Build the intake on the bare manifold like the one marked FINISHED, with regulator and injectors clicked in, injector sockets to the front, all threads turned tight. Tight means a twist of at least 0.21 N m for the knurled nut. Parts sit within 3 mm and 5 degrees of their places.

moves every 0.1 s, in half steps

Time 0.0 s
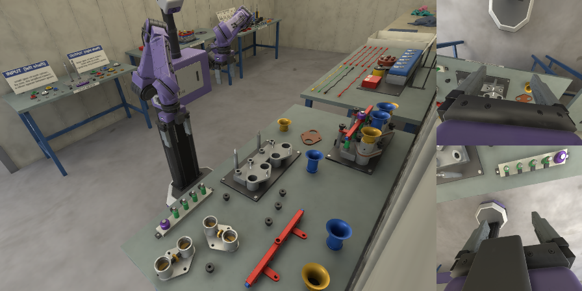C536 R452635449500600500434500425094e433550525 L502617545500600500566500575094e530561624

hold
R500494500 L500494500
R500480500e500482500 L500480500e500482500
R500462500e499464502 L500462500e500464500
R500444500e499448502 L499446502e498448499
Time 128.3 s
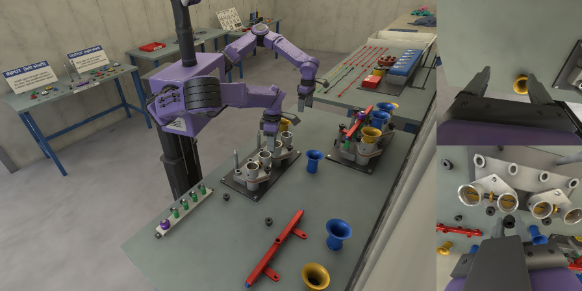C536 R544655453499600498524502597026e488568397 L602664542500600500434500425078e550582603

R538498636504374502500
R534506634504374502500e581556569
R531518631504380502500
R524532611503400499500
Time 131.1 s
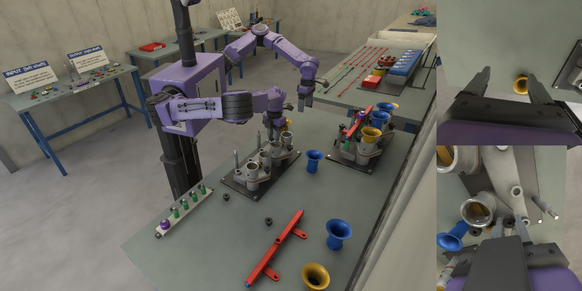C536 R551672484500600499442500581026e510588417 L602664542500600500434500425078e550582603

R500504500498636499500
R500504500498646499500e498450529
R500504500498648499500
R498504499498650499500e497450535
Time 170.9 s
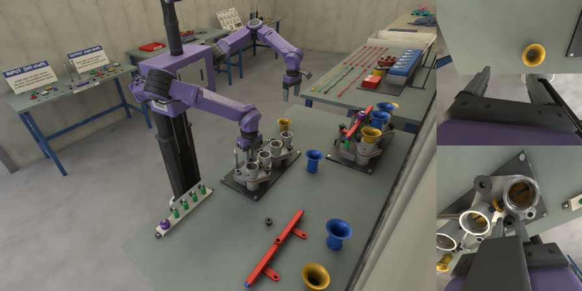C536 R521672451500600500412500453025e451573438 L587657560500600500420500439078e547580630

R501502498503642499500
R500502500502642501500e523462537
R500502500502642501500
R500502500502634501500e531458556
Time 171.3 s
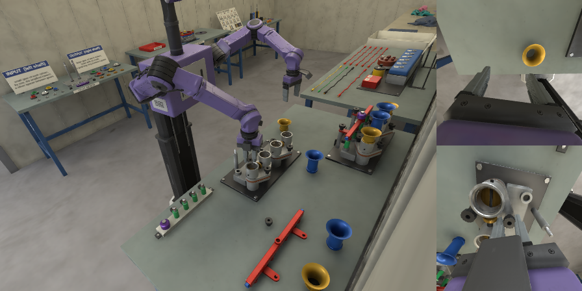C536 R521672451501600500407500536025e454566445 L587657560500600500420500439078e547580630

R498502499500594500500
R498502499500548500500
hold
hold
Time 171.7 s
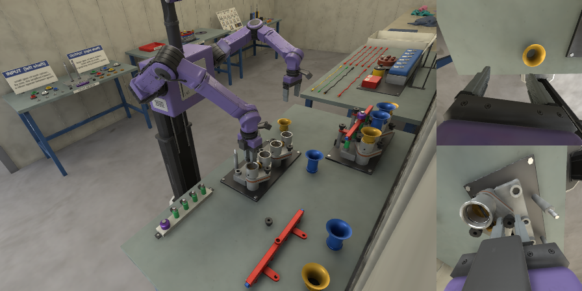C536 R521672451501600501438500578025e457562450 L587657560500600500420500439078e547580630

R498502499499500502500
hold
hold
R498502499500498500510
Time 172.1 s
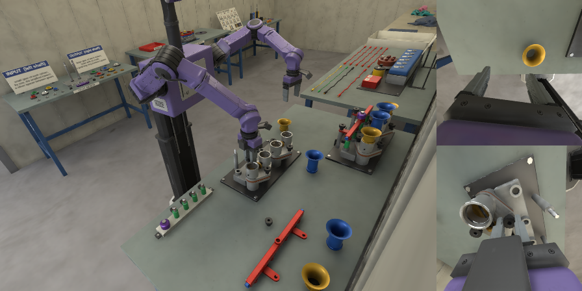C536 R521672451501600500438500579025e457562451 L587657560500600500420500439078e547580630

R498502499500498500508
Re506496510
hold
R502498496499498502500
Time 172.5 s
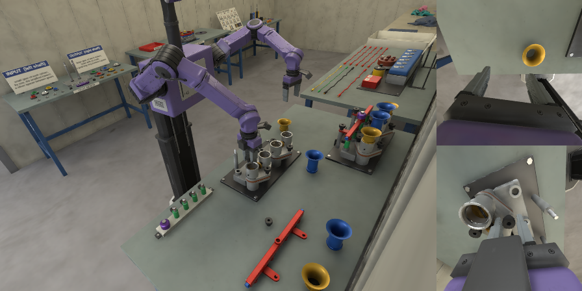C536 R521672451501600501438500578033e458561452 L587657560500600500420500439078e547580630

R501484498499492502500
R501468498500478500500
R501468498498440499500
R500482500498400499500
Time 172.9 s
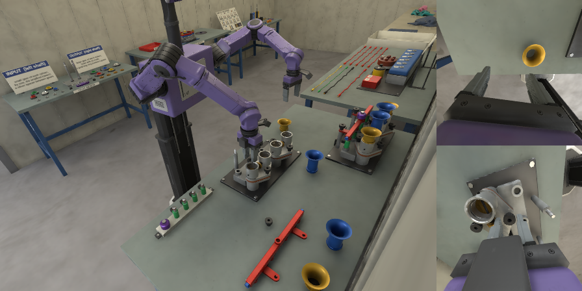C536 R521668450501600501428500570033e456560451 L587657560500600500420500439078e547580630

R500496500498372499500
R500500500500362500500e476536453
R500500500500360500500
R500500500500360500500e476544453
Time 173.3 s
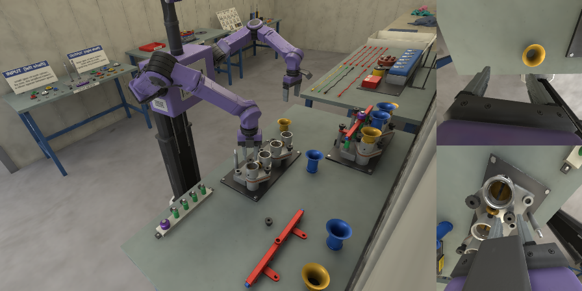C536 R521668451500600500400500497033e452565444 L587657560500600500420500439078e547580630

R500500500500362500500
R498500499498362499500e480544462
R500500500498362499500
R500500500500360500500e482542470
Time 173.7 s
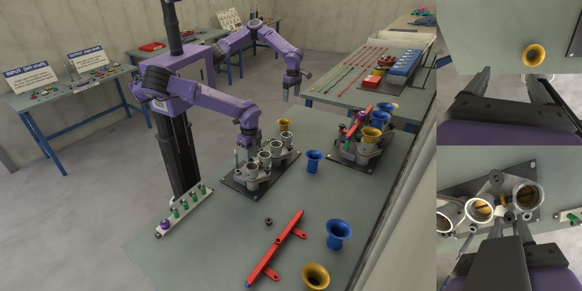C536 R521668451501600500435501424033e448572437 L587657560500600500420500439078e547580630

R500500500500360500500
R500500500500360500500e487544474
R500500500498362499500
R500500500498362499500e486542479
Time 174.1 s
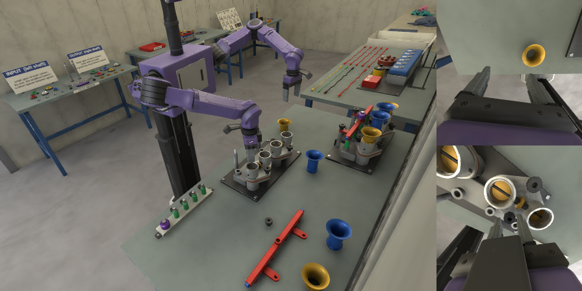C536 R521668451500600501504501400033e446579433 L587657560500600500420500439078e547580630

R500500500498362499500
R500500500500360500500
R500500500500360500500e489536487
R498502499500360500500
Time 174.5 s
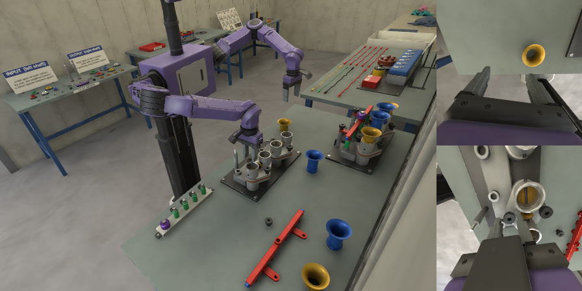C536 R521667451500600500583500445033e444585430 L587657560500600500420500439078e547580630

R498502499498362499500e491540488
R500500500498362499500
R500500500498360499500
R500502500500366500500e492530493
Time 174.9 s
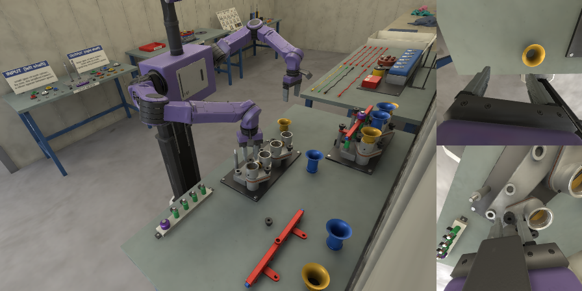C536 R521668450500600500597500525033e443591429 L587657560500600500420500439078e547580630

R500518500500400500500
R500532500500438500500
R500530500
R500516500501490498467
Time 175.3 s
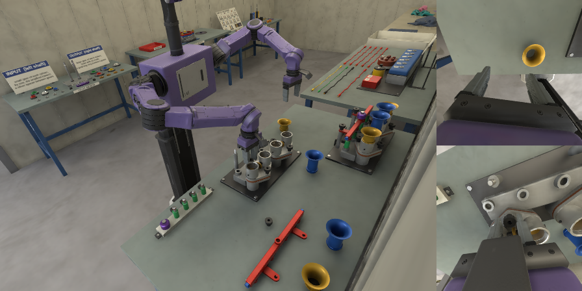C536 R521671450500600500576500565033e443596428 L587657560500600500420500439078e547580630

hold
R500500500500508500500
R500500500500550500500e502494501
R500500500500596500500
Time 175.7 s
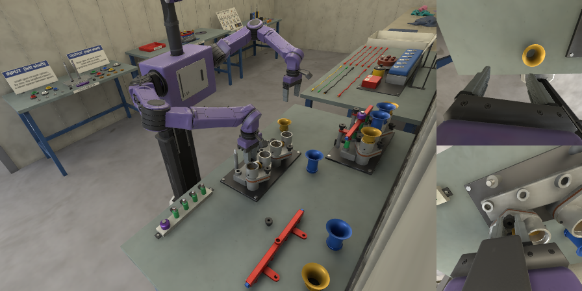C536 R521672450500600500579500561025e443596428 L587657560500600500420500439078e547580630

R500500500500630500500e503474504
R500500500502640501500
R500500500502642501500e508474507
R500500500502642501500
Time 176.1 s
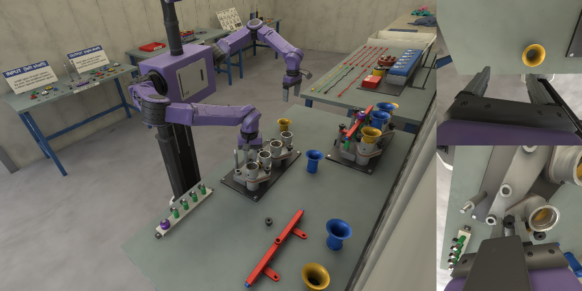C536 R521672450500600500600500496025e444591429 L587657560500600500420500439078e547580630

R500500500502644501500
R500500500500644500500e508464511
R500500500500644500500
R500500500502642501500e511470513
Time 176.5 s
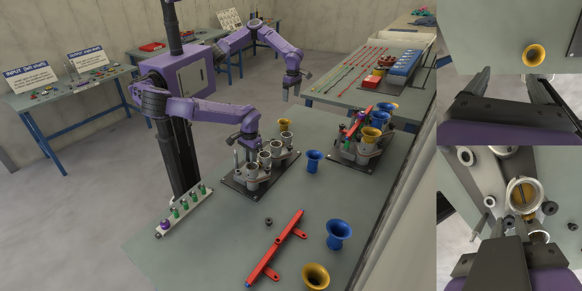C536 R521672450501600500553500415025e446585431 L587657560500600500420500439078e547580630

R500500500502642501500
R500500500502644501500e514468517
R500500500502644501500
R500500500502644501500
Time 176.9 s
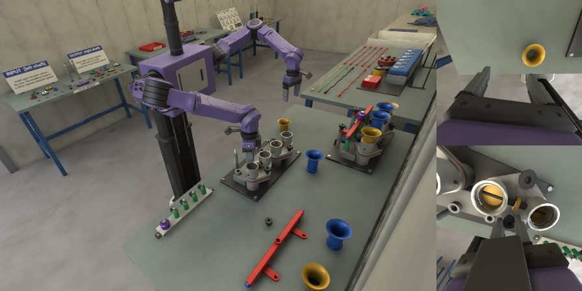C536 R521672451501600500470500404025e448579434 L587657560500600500420500439078e547580630

R500500500502642501500e518462526
R500500500502642501500
R501500498502642501500e516464529
R501500498502644501500
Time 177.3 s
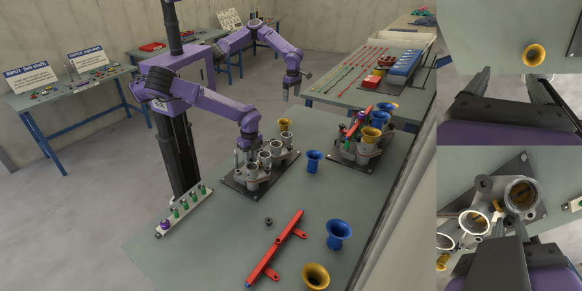C536 R521672451500600500408500460025e451572439 L587657560500600500420500439078e547580630

R501500498502644501500e520462538
R501498498500644500500
R500498500500642500500e522464544
R498498499500634500500
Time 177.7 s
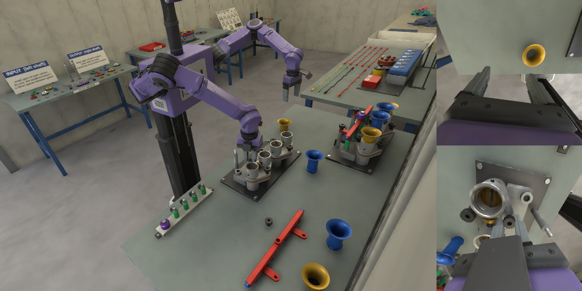C536 R521672451501600501410500544025e455565446 L587657560500600500420500439078e547580630

R498498499500594500500
R498498499500548500500
hold
hold
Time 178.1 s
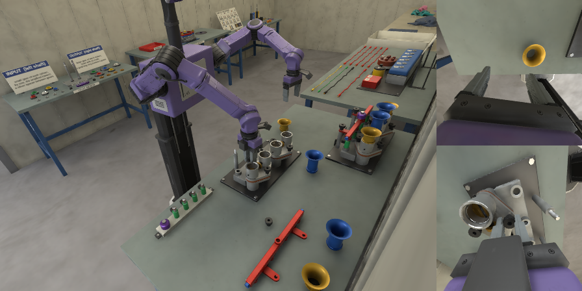C536 R521672451501600501436500577025e457562451 L587657560500600500420500439078e547580630

R498498499499500502500
hold
hold
R498498499500500500510e503496506
R498498499500500500508e506494510
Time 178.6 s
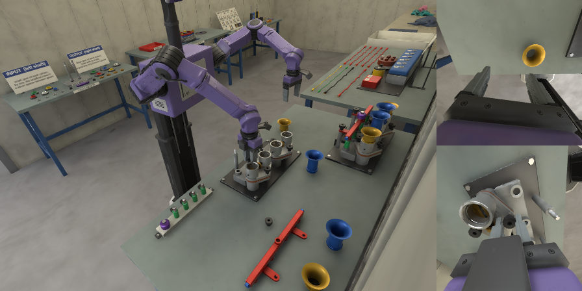C536 R521672451501600501436500577034e458562451 L587657560500600500420500439078e547580630

R501496498e506490515
R502482496497492501500e501484514
R501468498498478499500e491480509
R501468498498440499500e480492487
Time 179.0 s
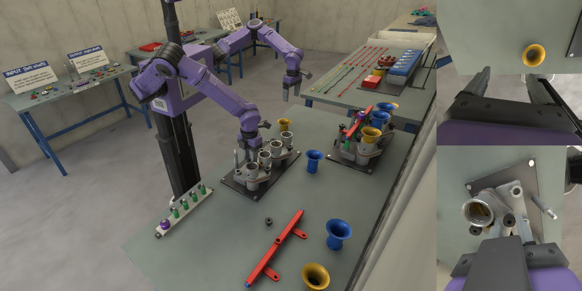C536 R521670450501600500433500574033e458559453 L587657560500600500420500439078e547580630

R500482500500402500500e475512466
R500496500500374500500e476530453
R501500498500364500500
R500502500500360500500e476538453
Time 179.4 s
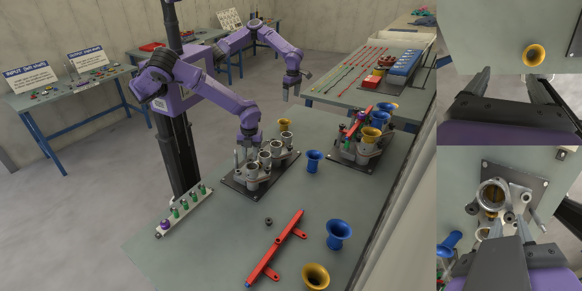C536 R521668450501600501401501517033e454563446 L587657560500600500420500439078e547580630

R500500500498360499500
R498500499498362499500e478542456
R500500500498362499500
R500500500500362500500e481544464
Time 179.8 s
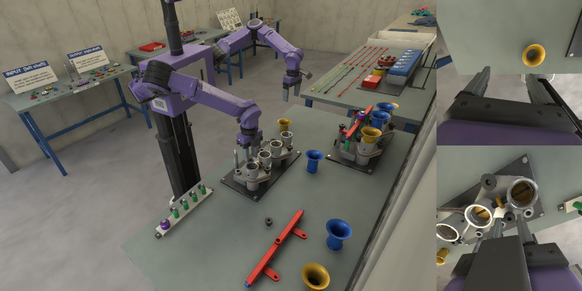C536 R521668451501600500416501446033e450569439 L587657560500600500420500439078e547580630

R500500500500362500500
R500500500500362500500e482546470
R500500500498362499500
R500500500498360499500
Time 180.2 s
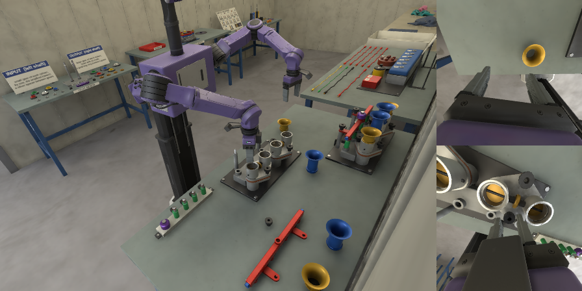C536 R521668450500600501494501400033e447577434 L587657560500600500420500439078e547580630

R498500499498360499500e490540481
R500500500500360500500
R500500500500362500500e487544482
R500500500500362500500
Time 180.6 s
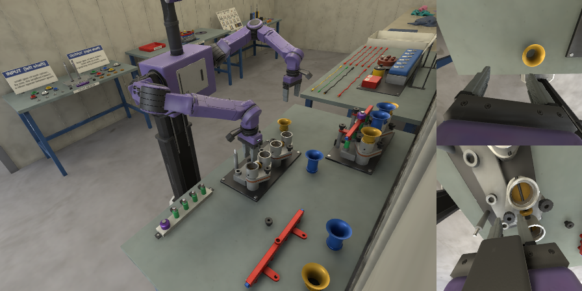C536 R521668450500600501570500429033e445583431 L587657560500600500420500439078e547580630

R497500501498362499500
R498500499498362499500e488530489
R500500500498362499500
R500500500500362500500e491538491
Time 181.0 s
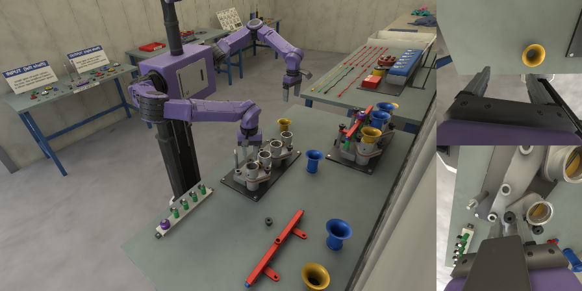C536 R521667450501600500600499504033e443589429 L587657560500600500420500439078e547580630

R500504500500366500500
R500520500500398500500
R500534500498438499500
R499532502500474500500
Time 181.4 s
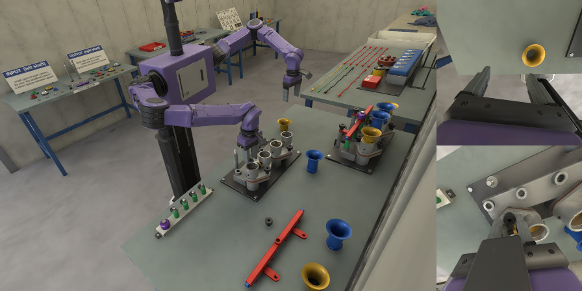C536 R521670450500600500577500564033e443595428 L587657560500600500420500439078e547580630

R500518500500492500467
R500504500
R500500500501508498500
R500500500500550500500e502494501
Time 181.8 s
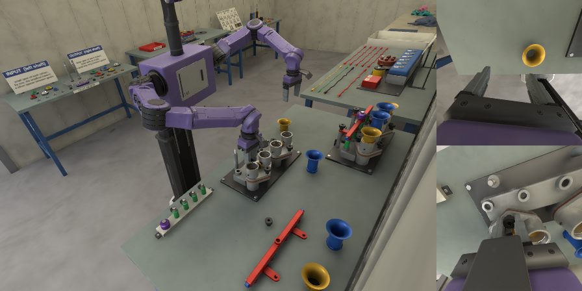C536 R521672450500600500575500567025e443596428 L587657560500600500420500439078e547580630

R500500500500596500500
R500500500500630500500e503476504
R500500500500640500500
R500500500502644501500e505468507
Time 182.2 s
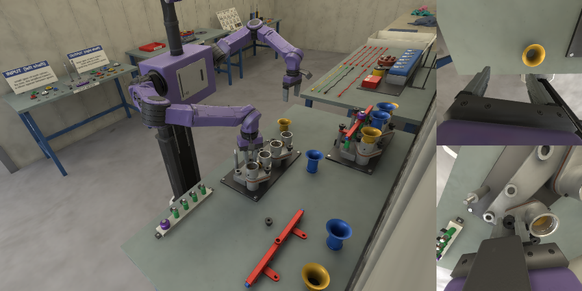C536 R521672450501600500598499518025e444592429 L587657560500600500420500439078e547580630

R500500500502644501500e507468508
R500500500502644501500
R500500500500644500500e512470511
R500500500502644501500
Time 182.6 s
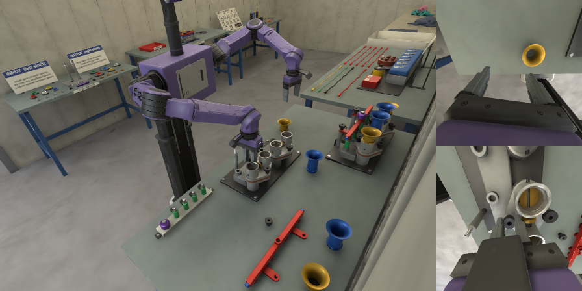C536 R521672450501600500570500429025e445586431 L587657560500600500420500439078e547580630

R500500500502644501500
R500500500502644501500e511460517
R500500500502644501500
R500498500502644501500e515466519
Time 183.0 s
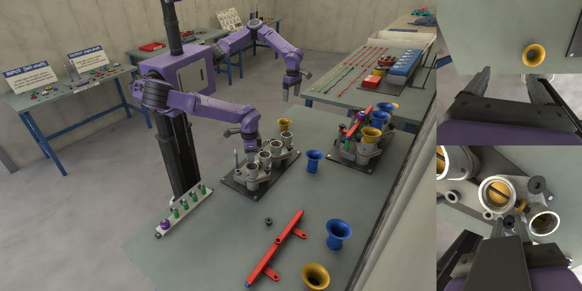C536 R521673451501600500491500400025e448580434 L587657560500600500420500439078e547580630

R500498500502644501500
R500498500502644501500e518464526
R500498500502644501500
R500498500502644501500e519462533
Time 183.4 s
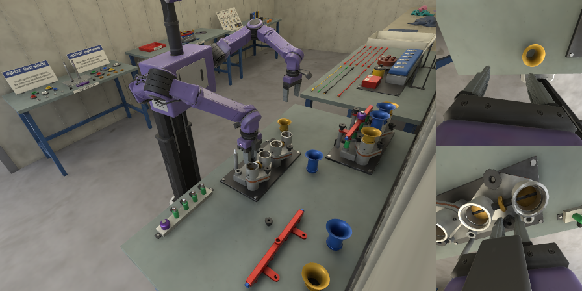C536 R521673451501600500418500443025e451573438 L587657560500600500420500439078e547580630

R500498500502644501500
R500498500502644501500e522462539
R500498500502644501500
R500498500500644500500e523464546
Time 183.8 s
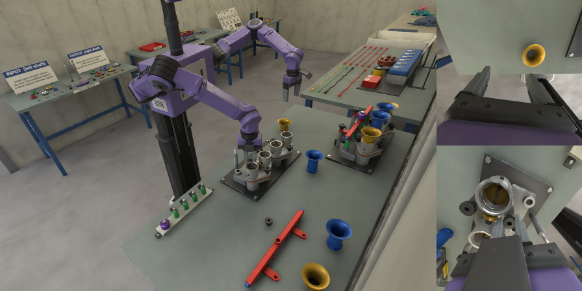C536 R521673451500600501403500526025e455566445 L587657560500600500420500439078e547580630

R500498500500636500500
R498498499500596500500
Re514484528
hold
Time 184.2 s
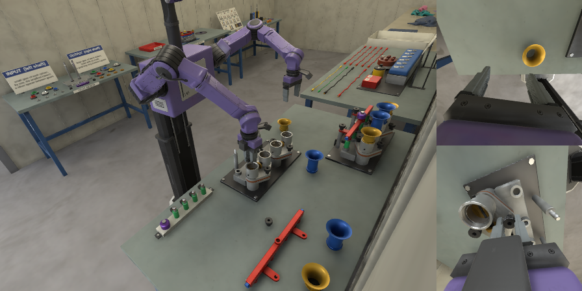C536 R521673451501600501438500578025e458561452 L587657560500600500420500439078e547580630

hold
hold
hold
hold
R498498499499500502510
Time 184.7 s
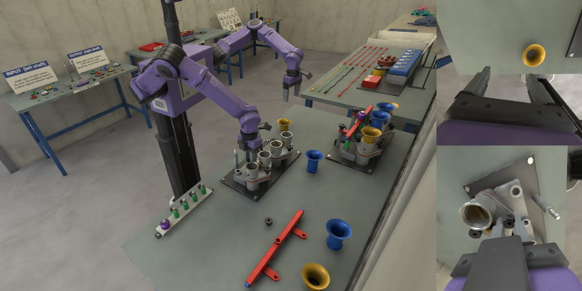C536 R521673451501600501438500578025e459561453 L587657560500600500420500439078e547580630

R498498499499500502508
Re505496507
R502498496
R502490496500496500500
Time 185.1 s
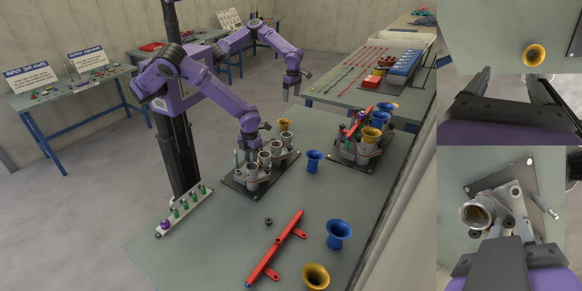C536 R521672451500600501438500578032e459561453 L587657560500600500420500439078e547580630

R501472498501488498500e491482509
R501466498499460497500e483484498
R501472498499420497500e477498479
R499490502498384499500e475520457
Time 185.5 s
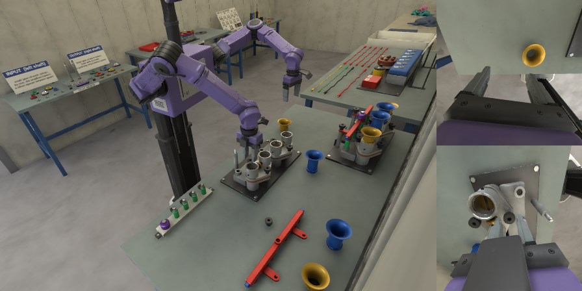C536 R521668451501600501417500556033e457559453 L587657560500600500420500439078e547580630

R500498500498366499500e475532450
R501500498498362499500
R501500498500362500500
R500500500500360500500e477542454
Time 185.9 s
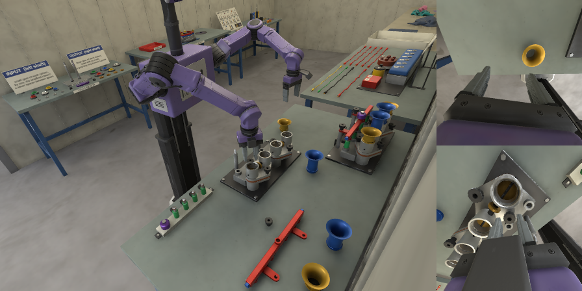C536 R521668450500600500403500477033e453564445 L587657560500600500420500439078e547580630

R500500500500360500500
R500500500498360499500
R498500499498360499500e480540466
R500502500498360499500
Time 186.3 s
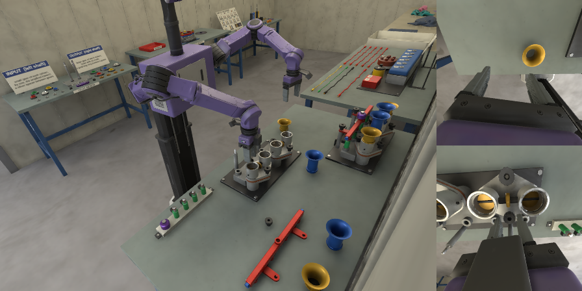C536 R521668450501600500444500417033e449571438 L587657560500600500420500439078e547580630

R500500500500362500500e480546469
R500500500500362500500
R500500500500360500500e484542475
R500500500498360499500
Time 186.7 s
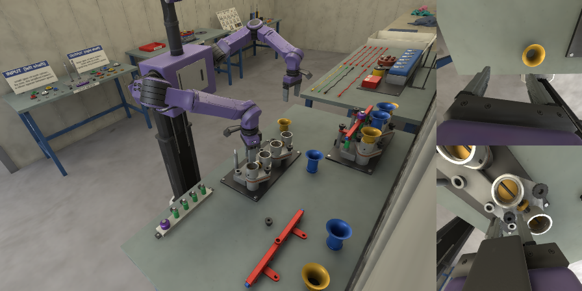C536 R521668451500600501535500406033e446579433 L587657560500600500420500439078e547580630

R500500500498360499500e487540482
R498500499498360499500
R500500500500360500500
R500500500500360500500e491536488
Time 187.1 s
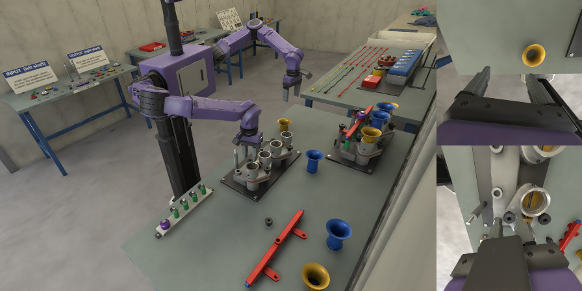C536 R521668450501600500589500454033e444585430 L587657560500600500420500439078e547580630

R500500500500360500500
R500500500498360499500e492540489
R500500500498360499500
R499500502498360499500
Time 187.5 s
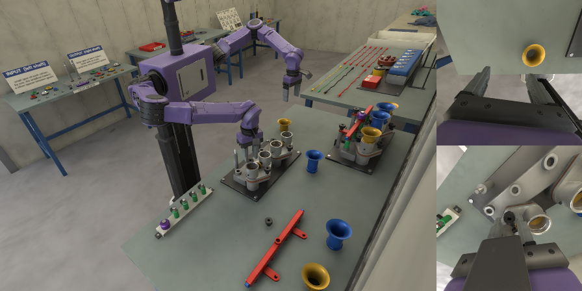C536 R521668450500600500589500546033e443591429 L587657560500600500420500439078e547580630

R500500500500360500500e494534494
R500510500500382500500
R498528499500420500500
R500534500501458498500
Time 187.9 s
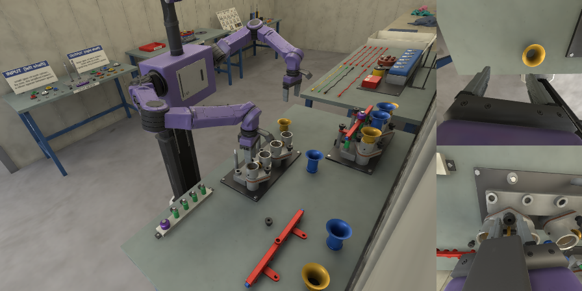C536 R521670450500600500543500590033e442597428 L587657560500600500420500439078e547580630

R500526500
R500510500500496500467
R500506500500500500500
R500506500500526500500
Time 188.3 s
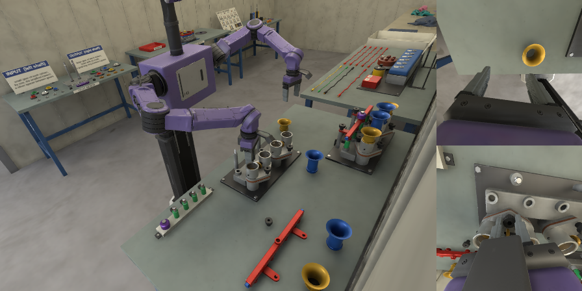C536 R521672451501600500539499592027e442598428 L587657560500600500420500439078e547580630

R500506500500572500500
R500506500502612501500e507480504
R500506500502636501500
R500504500502642501500e504476505
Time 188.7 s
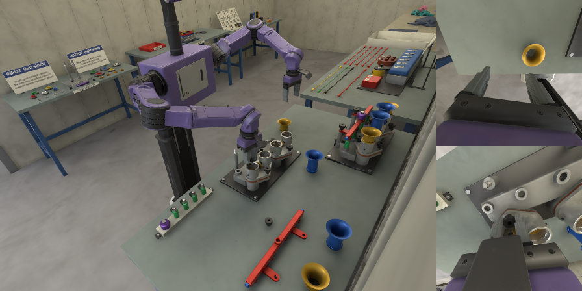C536 R521672450501600500586499551027e443595428 L587657560500600500420500439078e547580630

R500504500502642501500
R500504500502642501500e508474507
R500504500502642501500
R500504500502642501500e507470508
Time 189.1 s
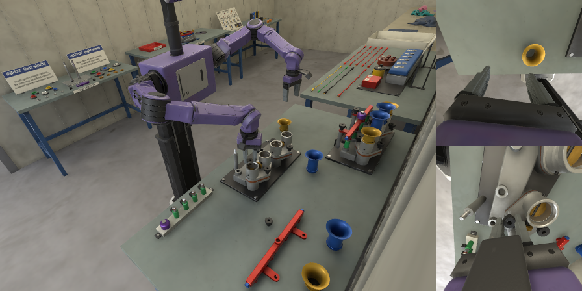C536 R521672450501600500595499469026e444590429 L587657560500600500420500439078e547580630

R500504500502644501500
R500504500502642501500e508468511
R500504500502642501500
R500504500502642501500e515470515
